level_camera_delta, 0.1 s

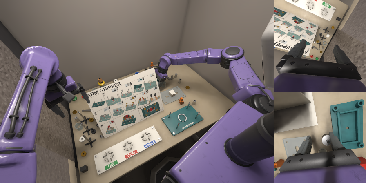R 91 697 646, -32 94 -14, -44 -2 90, 60. L -275 399 273, 0 100 0, -80 0 -60, 94. Base. Camera 747, -5 77 64, 100 7 0

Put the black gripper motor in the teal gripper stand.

R501521499499500499460 L501501496500500500500 B500500500
